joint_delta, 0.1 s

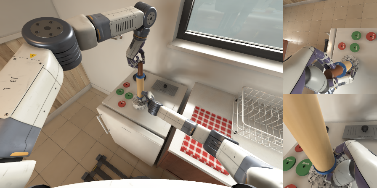R joints 34 18 -62 79 -9 -43 122, 643 1 73, 38 64 -67, 86 -51 0, 21, tips 14 27 125, 23 62 126, 6 64 125, -10 43 56, -22 42 51. L joints 103 1 -102 49 101 -102 149, 643 7 367, 8 -39 -92, 20 -89 40, 23, tips 15 -28 124, 24 -63 126, 6 -68 126, -10 -40 63, -21 -39 57. Torso joints 857. Base. Head 0 49. Camera 127 0 715, 65 0 -76, 0 -100 0

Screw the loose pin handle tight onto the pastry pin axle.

R500501500500499501500485t501516496i500492498m501495499r500499500l501499500 L500501501504491505457485t501490498i499504499m500507498r500500497l501500498 B500500500
